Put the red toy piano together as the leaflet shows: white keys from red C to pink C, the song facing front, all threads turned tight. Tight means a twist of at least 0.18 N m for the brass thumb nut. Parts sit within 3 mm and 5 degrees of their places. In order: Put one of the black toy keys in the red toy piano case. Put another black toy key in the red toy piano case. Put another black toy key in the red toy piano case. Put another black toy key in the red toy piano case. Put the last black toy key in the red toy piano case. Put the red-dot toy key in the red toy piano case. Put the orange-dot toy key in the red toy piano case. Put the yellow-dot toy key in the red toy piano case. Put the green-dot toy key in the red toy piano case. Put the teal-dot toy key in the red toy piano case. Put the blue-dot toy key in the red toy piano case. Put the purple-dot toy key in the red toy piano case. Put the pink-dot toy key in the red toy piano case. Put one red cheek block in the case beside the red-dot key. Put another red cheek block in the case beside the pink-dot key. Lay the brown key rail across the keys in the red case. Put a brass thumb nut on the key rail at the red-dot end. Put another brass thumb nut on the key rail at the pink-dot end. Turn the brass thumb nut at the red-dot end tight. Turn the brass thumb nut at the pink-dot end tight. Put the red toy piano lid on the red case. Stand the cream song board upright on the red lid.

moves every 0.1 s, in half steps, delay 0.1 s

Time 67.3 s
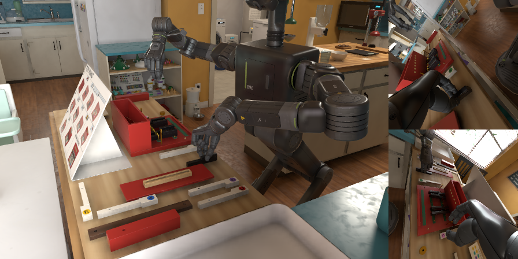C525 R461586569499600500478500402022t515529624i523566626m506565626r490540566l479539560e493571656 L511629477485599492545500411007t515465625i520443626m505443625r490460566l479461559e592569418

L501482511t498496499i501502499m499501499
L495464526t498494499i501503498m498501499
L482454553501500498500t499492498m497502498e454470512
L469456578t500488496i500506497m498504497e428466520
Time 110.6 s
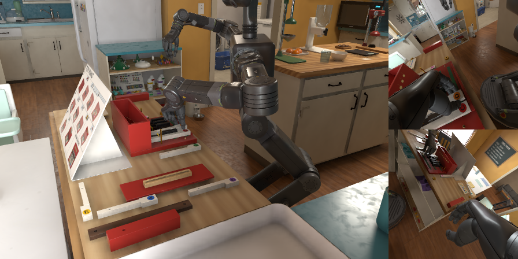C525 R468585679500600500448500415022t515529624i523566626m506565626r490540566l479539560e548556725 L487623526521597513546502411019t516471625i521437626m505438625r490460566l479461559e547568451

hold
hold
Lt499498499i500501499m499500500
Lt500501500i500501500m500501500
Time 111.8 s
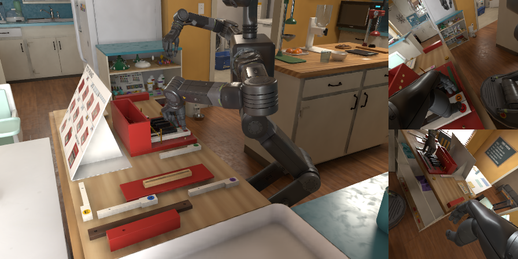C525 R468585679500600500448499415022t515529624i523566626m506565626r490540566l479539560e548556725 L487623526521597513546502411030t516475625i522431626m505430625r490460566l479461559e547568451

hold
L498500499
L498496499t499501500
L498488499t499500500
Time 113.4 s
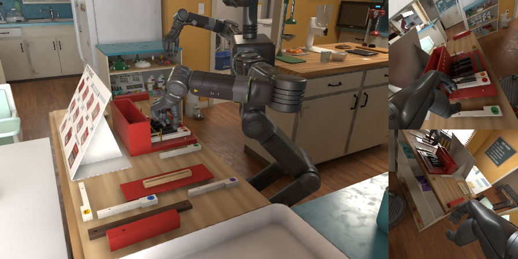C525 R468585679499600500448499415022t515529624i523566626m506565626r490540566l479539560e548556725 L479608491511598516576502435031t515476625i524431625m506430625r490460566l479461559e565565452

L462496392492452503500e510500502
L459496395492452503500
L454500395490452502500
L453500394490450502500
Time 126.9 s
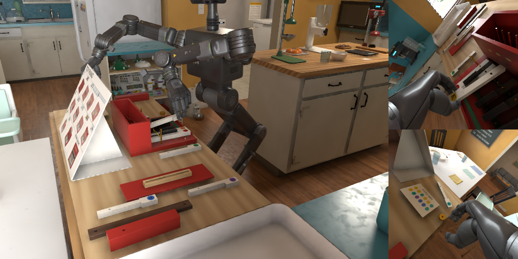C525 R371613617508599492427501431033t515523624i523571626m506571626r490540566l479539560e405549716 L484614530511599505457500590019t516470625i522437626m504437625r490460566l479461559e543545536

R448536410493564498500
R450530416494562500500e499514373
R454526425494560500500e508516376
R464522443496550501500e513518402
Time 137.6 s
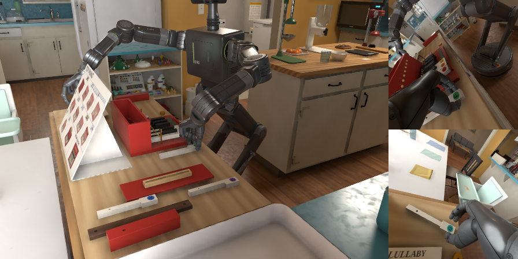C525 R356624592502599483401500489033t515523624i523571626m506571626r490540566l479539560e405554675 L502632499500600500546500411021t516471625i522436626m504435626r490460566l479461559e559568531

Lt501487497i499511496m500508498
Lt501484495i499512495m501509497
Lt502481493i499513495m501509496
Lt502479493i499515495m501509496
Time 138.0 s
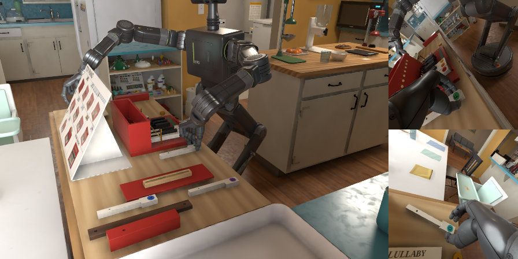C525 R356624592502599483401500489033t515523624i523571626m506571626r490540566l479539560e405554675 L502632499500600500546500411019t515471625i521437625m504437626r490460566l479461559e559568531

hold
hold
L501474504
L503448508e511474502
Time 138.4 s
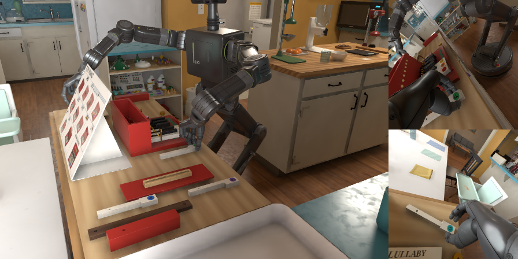C525 R356624592502599483401500489033t515523624i523571626m506571626r490540566l479539560e405554675 L502632499500600500546500411019t516471625i520438626m504438625r490460566l479461559e559568531

L509418520e529458502
L515406535502500499500
L517406558503502497500
L512420579504504494500
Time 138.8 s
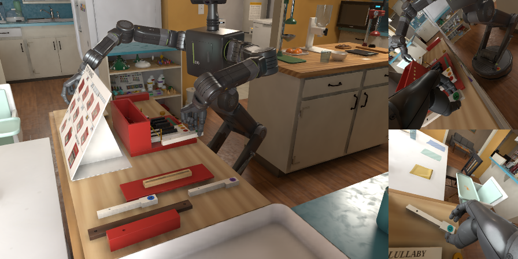C525 R356624592502599483401500489033t515523624i523571626m506571626r490540566l479539560e405554675 L504616504500600500546500411019t516471625i520438626m504438625r490460566l479461559e565561532

L495446593505504490500
L474466599505504490500e510484505
L448488598505504490500e480486499
L429502587505504492500e451486494
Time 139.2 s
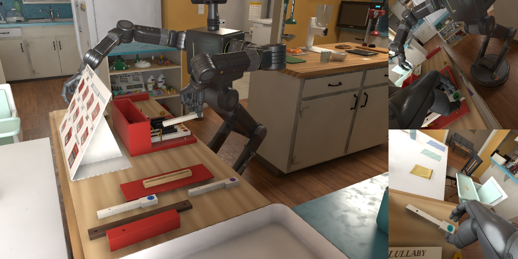C525 R356624592502599483401500489033t515523624i523571626m506571626r490540566l479539560e405554675 L502606522507600503543499410019t516471625i520438626m504438625r490460566l479461559e572557534

L415518571504502494500e433494492
L414524557503502497500e425500493
L435530538e437506495
L461528521
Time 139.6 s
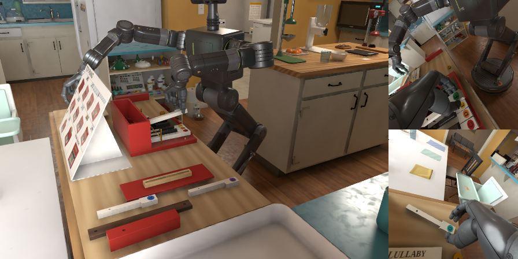C525 R356624592502599483401500489033t515523624i523571626m506571626r490540566l479539560e405554675 L485610535511599505541500409019t516471625i520438626m504438625r490460566l479461559e561555533

L484518508
hold
L501498502
hold
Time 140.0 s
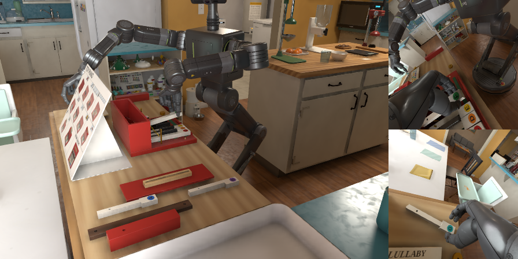C525 R356624592502599483401500489033t515523624i523571626m506571626r490540566l479539560e405554675 L482614537511599505541500409019t516471625i520438626m504438625r490460566l479461559e556556532

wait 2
L501500502500498500500
L500502500
L500502500
L500502500500498500500
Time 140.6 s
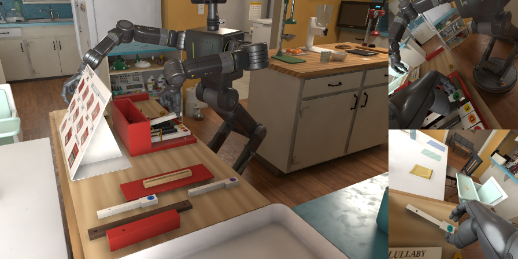C525 R356624592502599483401500489033t515523624i523571626m506571626r490540566l479539560e405554675 L482614537511599505542500409019t516471625i520438626m504438625r490460566l479461559e556556532

L501504502
L501506502
L501504502
L501504502
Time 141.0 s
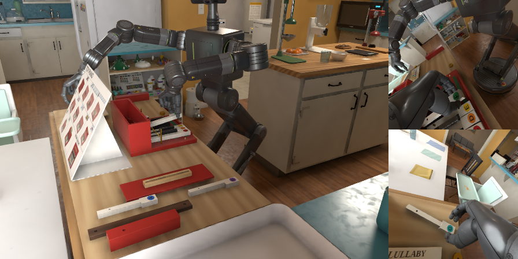C525 R356624592502599483401500489033t515523624i523571626m506571626r490540566l479539560e405554675 L482616537511599506543500410019t516471625i520438626m504438625r490460566l479461559e556557532

L501504502
L501506504501500502500
L504514505496500508500
L506522506492500513500
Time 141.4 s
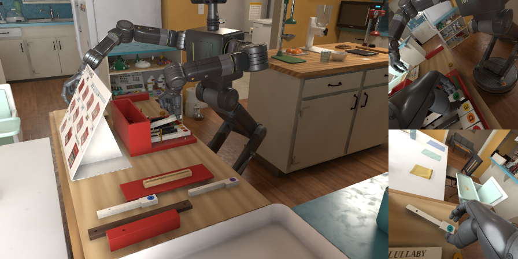C525 R356624592502599483401500489033t515523624i523571626m506571626r490540566l479539560e405554675 L482617537511599506543501410019t516471625i520438626m504438625r490460566l479461559e556558532

L506520506494498513500
L502514506
L499512504
L499512503500498500500
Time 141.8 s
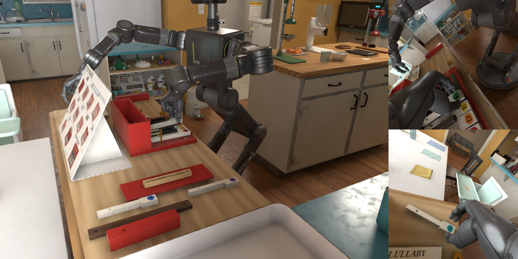C525 R356624592502599483401500489033t515523624i523571626m506571626r490540566l479539560e405554675 L482621537503600503543501410019t516471625i520438626m504438625r490460566l479461559e560560532

L501508502
L501504502
hold
hold
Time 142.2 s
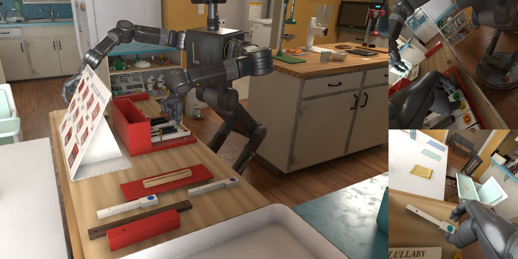C525 R356624592502599483401500489033t515523624i523571626m506571626r490540566l479539560e405554675 L482623537503600503544501410019t516471625i520438626m504438625r490460566l479461559e560561532

hold
L501498502t499498500i500501500m500499500
Lt499500500i500501500m500501500
Lt500501500i500499500m500499500
L501498502t500501500i500499500m500499500
L501492502t500502500i500498500m500498500
L501482502t500503500i499498500m500497500
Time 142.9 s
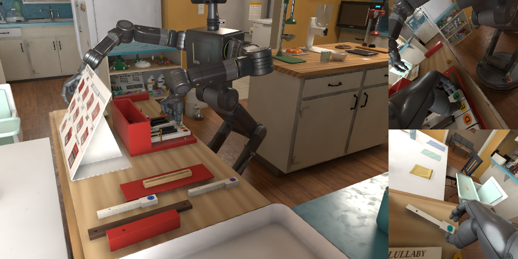C525 R356624592502599483401500489033t515523624i523571626m506571626r490540566l479539560e405554675 L482623537504600503544501410023t516474625i520436626m504436626r490460566l479461559e560561532

L501468502t500504499i501495499m501495499e501484502
L501462504t500502499i502496499e496480501
L501472504t499500499i503497500m502497500
hold
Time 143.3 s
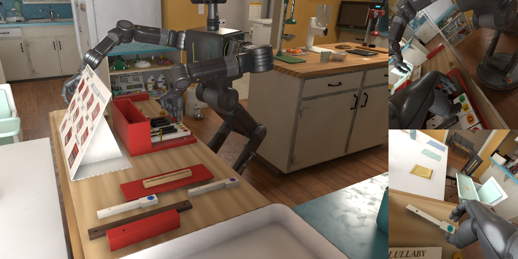C525 R356624592502599483401500489033t515523624i523571626m506571626r490540566l479539560e405554675 L482618537503600503544501410031t516477625i522431625m505431625r490460566l479461559e561558532

hold
Li501500500
hold
R499506503
R495520504498500501500
R495532504
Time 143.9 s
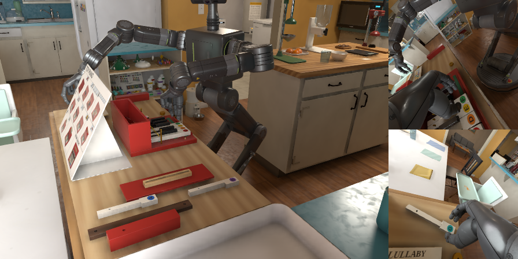C525 R356624592502599483401500489033t515523624i523571626m506571626r490540566l479539560e405554675 L482617537503600503544501410031t515476624i524430626m506430625r490460566l479461559e561558532

R498536505
R499526503
R501512502
hold
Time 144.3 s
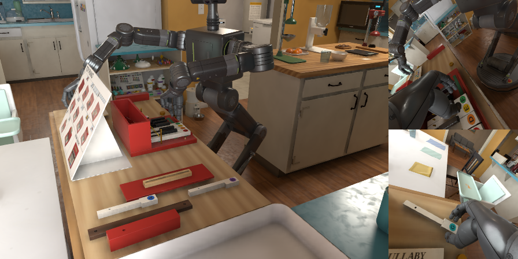C525 R355631592502598483401500489033t515523624i523571626m506571626r490540566l479539560e404558675 L482617537504600503544501410031t515476624i524430626m506430625r490460566l479461559e561558532

hold
hold
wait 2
Rt501510500i498490500m498491500
hold
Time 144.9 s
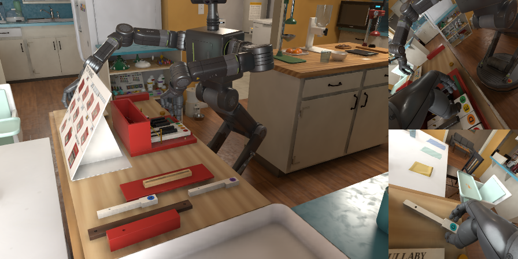C525 R355631592502598482401500489032t515523624i523570626m506571626r490540566l479539560e404558675 L482617537503600503544501410031t515476624i524430626m506430625r490460566l479461559e561558532

hold
Rt500507499i499494498m500496499
Rt501510498i498491497m500495498
Rt501514497i498489496m500493497
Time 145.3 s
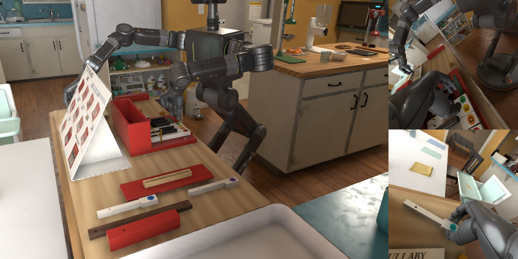C525 R355631592502598482401500489020t516528625i521563626m504564626r490540566l479539560e404558675 L482617537503600503544501410031t515476624i524430626m506430625r490460566l479461559e561558532

Rt502518496i499487496m500493497
Rt502522494i500486495m500493497
Rt502525493i501485495
hold
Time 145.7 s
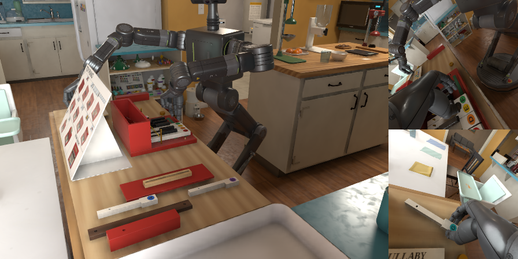C525 R355631592502598482401500489019t516529626i520562626m503562625r490540566l479539560e404558675 L482617537503600503544501410031t515476624i524430626m506430625r490460566l479461559e561558532

hold
hold
R508480504 L501478502
R519458506 L503460501
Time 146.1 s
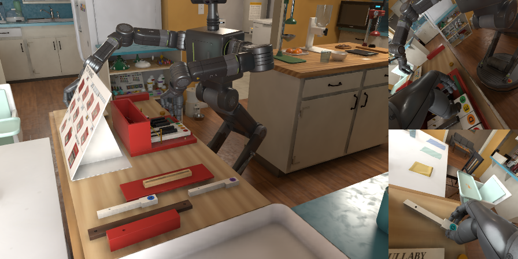C525 R355631592502598483401500489018t516529626i522562626m503563625r490540566l479539560e404558675 L482617537504600503544501410031t515476624i524430626m506430625r490460566l479461559e561558532

R538432512e502450523 L501456502
R556422518 L501468504
R564414519 L501482502
R566412517 L501492502
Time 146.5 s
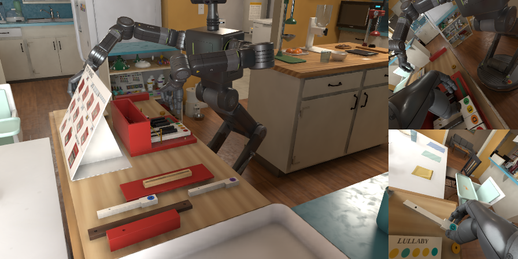C525 R363618594502598482401500489018t516529626i522562626m503563625r490540566l479539560e405550680 L482610537503600503544501410031t515476624i524430626m506430625r490460566l479461559e561556533

R564410517e512446528
R562410518e516444526
R560408519
R559406517
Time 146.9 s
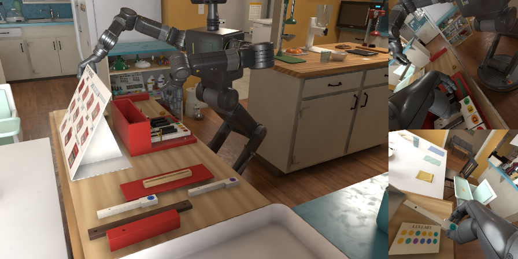C525 R376601597501598482401499489018t516529626i522562626m503563625r490540566l479539560e407539686 L482610537504600503544501410031t515476624i524430626m506430625r490460566l479461559e561555533

R557406516
R552412515
R545428513e519462512
R534450511
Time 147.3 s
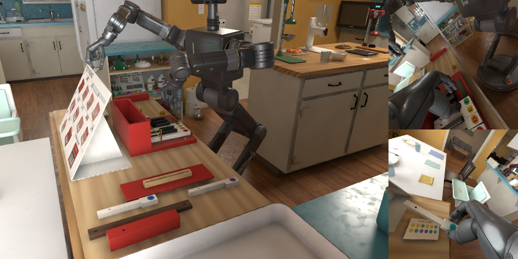C525 R387583600502598482401500489018t516529626i522562626m503563625r490540566l479539560e410530691 L482610537503600503544501410031t515476624i524430626m506430625r490460566l479461559e561555533

R517474507
R506490504
hold
hold
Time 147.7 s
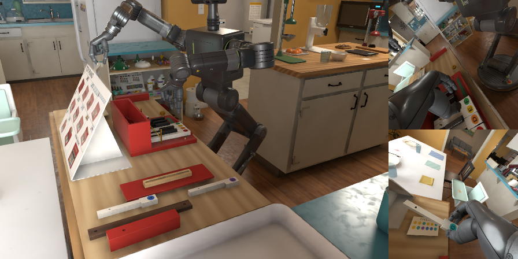C525 R390578601502598482401500489018t516529626i522562626m503563625r490540566l479539560e412527692 L482610537503600503544501410031t515476624i524430626m506430625r490460566l479461559e561555533

hold
hold
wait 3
R501498504 B500501499
B500505498
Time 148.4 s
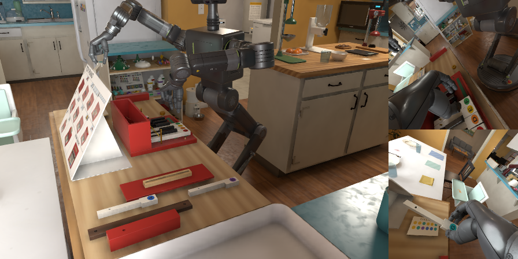C525 R390578601502598482401500489018t516529626i522562626m503563625r490540566l479539560e412527692 L482610537503600503544501410031t515476624i524430626m506430625r490460566l479461559e561555533

B500512495
B500518492
L505500496500500500500 B500524489
B500530487
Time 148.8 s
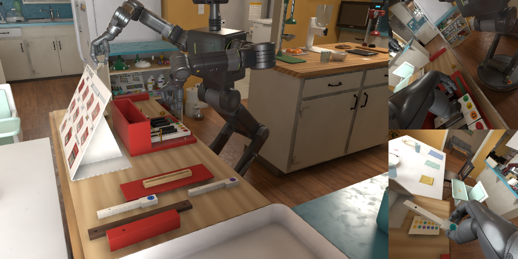C525 R392578600502598482400500491018t516529626i522562626m503563625r490540566l479539560e416527691 L483610534504600502543501410031t515476624i524430626m506430625r490460566l479461559e562555529

B500535485
B500540483
B500545480
L503498501 B501549478
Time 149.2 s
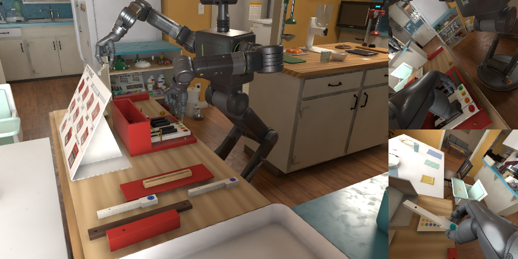C525 R400578594501598482400500496018t516529626i522562626m503563625r490540566l479539560e427527685 L488610524504600502538500408031t515476624i524430626m506430625r490460566l479461559e566555516

B501553476
B501557475
B501560473
B501562472
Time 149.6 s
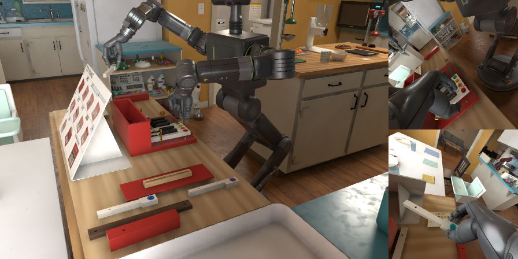C525 R411578586500598482400500503018t516529626i522562626m503563625r490540566l479539560e443527674 L493610509504600502531500405031t515476624i524430626m506430625r490460566l479461559e570555496

B501565471
B501566471
B501567471
B501567470
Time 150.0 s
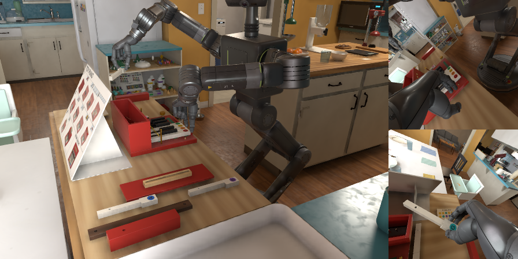C525 R423578574498598482401500512018t516529626i522562626m503563625r490540566l479539560e463527660 L498610491504600502523501403031t515476624i524430626m506430625r490460566l479461559e573555472

B501568470
B501567470
B501566471
B501563472
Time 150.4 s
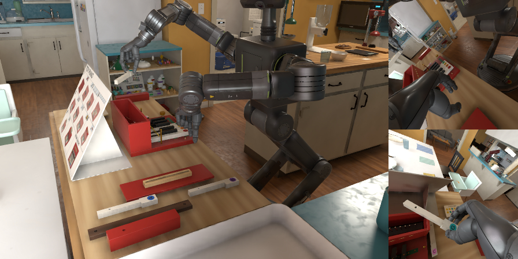C525 R434578561496598483402500521018t516529626i522562626m503563625r490540566l479539560e481527643 L501610472504600501514501401031t515476624i524430626m506430625r490460566l479461559e575555446

B501561473
B501559473
B501556475
B501552477
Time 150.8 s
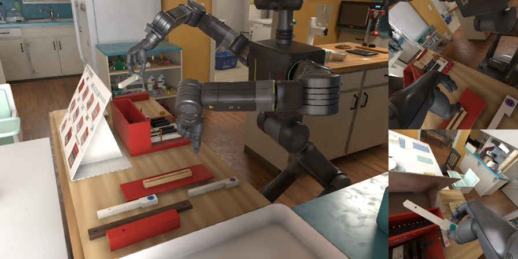C525 R443578549495598483404500529018t516529626i522562626m503563625r490540566l479539560e497527626 L503610454504600501506501400031t515476624i524430626m506430625r490460566l479461559e574555422

B500547479
B500543481
B500538483
B500532486
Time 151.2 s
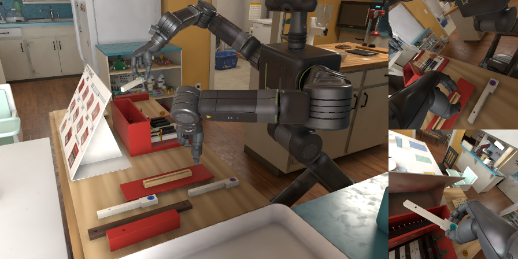C525 R449578538494598484406500534018t516529626i522562626m503563625r490540566l479539560e509527612 L503610440504600501500501400031t515476624i524430626m506430625r490460566l479461559e572555403

B500527488
B500522490
B500515493
B500509496
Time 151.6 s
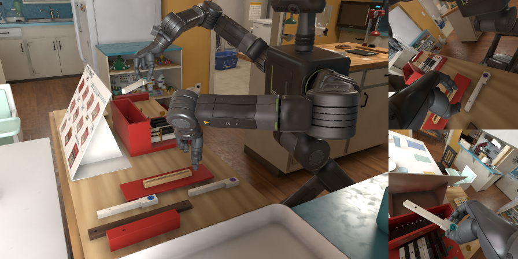C525 R452578533493598484407500538018t516529626i522562626m503563625r490540566l479539560e515527604 L503610433504600501496501400031t515476624i524430626m506430625r490460566l479461559e570555392

hold
hold
hold
hold
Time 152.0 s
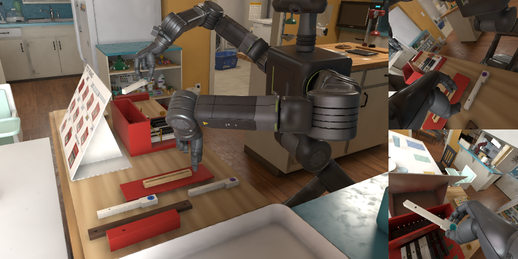C525 R453578533493598484407500538018t516529626i522562626m503563625r490540566l479539560e516527602 L503610433505600500496501400031t515476624i524430626m506430625r490460566l479461559e570555390

hold
E497500
E480499
E451498
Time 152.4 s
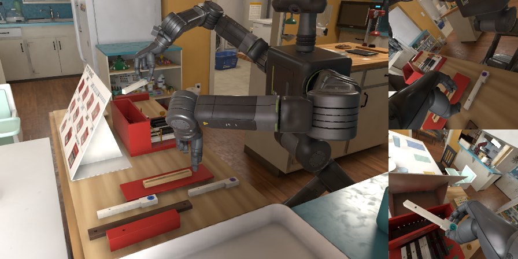C525 R453578532493598484407500538018t516529626i522562626m503563625r490540566l479539560e516527602 L503610432504600500496501400031t515476624i524430626m506430625r490460566l479461559e570555390

R502498504 E417497
E387496
E367495
E362495
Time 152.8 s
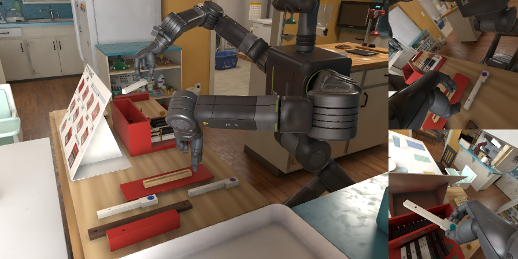C525 R453578533493598484407500538018t516529626i522562626m503563625r490540566l479539560e516527602 L503610432505600500496501400031t515476624i524430626m506430625r490460566l479461559e570555390

E372495
E397496
E432497
hold
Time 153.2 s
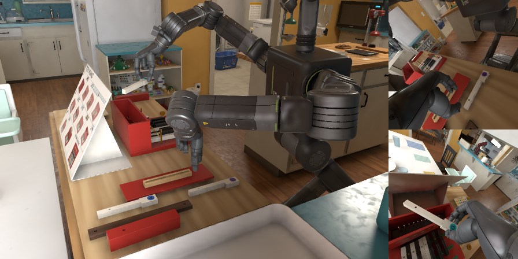C525 R453578533493598484407500538018t516529626i522562626m503563625r490540566l479539560e516527602 L503610432505600500496501400031t515476624i524430626m506430625r490460566l479461559e570555390

hold
hold
hold
hold
hold
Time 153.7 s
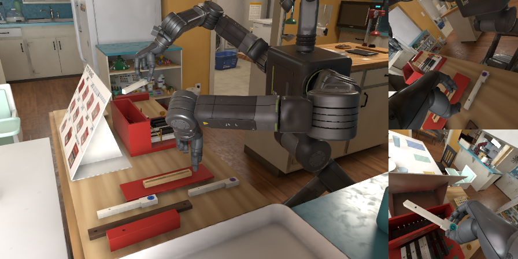C525 R453578533493598484407500538018t516529626i522562626m503563625r490540566l479539560e516527602 L503610432505600500496501400031t515476624i524430626m506430625r490460566l479461559e570555390

R520498507500504500500 L496494501500486498500t500499500i500502500m500501500
R540502513502510500500 L492494500500472494500t500495500i500506500m500505500
R565518519504518499500 L481508497500456492500i500506500
R580542523503524497500e510492508 L471526493502448491500t500496500i500506500m500505500
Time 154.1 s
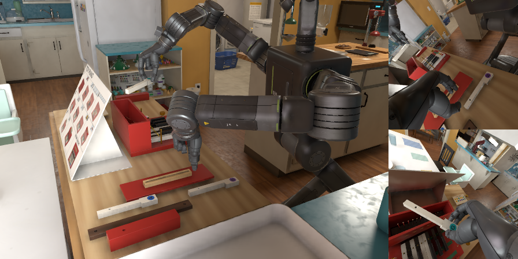C525 R458579534493599485409500542018t516529626i522562626m503563625r490540566l479539560e517526603 L501609432507600501508501400025t515473624i524434626m506433626r490460566l479461559e571555390

R587560526505530497500 L464540488502444491500t500496500i500504500m500505500
R582570525505534497500 L461542485504444491500t500496500m500504500e496510499
R576580522505538495500e484506477 L456538482504442491500t500496500e494506501
R563588521507542494500e474510463 L456534480506442490500t501493498i499505498m500504498r500500499e494506501
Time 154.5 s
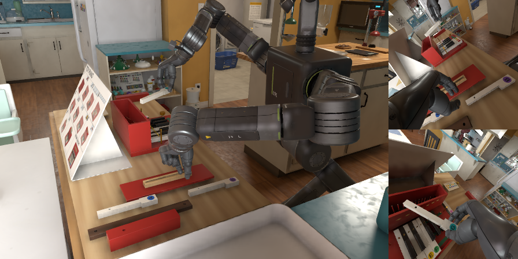C525 R474591539491599489420500561018t516529626i522562626m503563625r490540566l479539560e518525604 L494618430513599507546500411015t515468624i524439626m506439626r490460566l479461559e571557390

R537584517506548492500e465518449 L458524480506442492500t500499500i500501500m500501500r500500499e498502499
R515584511506550492500e458532440 L464524478506444492500r500501500e500504498
R495564503505540495500e467528451 L471516483505454495500r500500501e502502501
R488548501503526495500 L481516488503466497500i500499500m500499500e504500499
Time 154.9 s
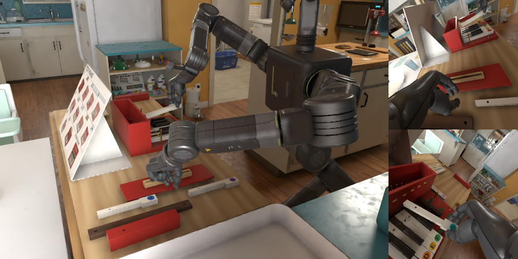C525 R481608542494600496444500583018t516529626i522562626m503563625r490540566l479539560e512529595 L486623426514597517577500436011t515466624i524440626m506440625r490460566l479461559e570558390

R490524500 L493510496502480500500
R499506502 L498500500
hold
hold
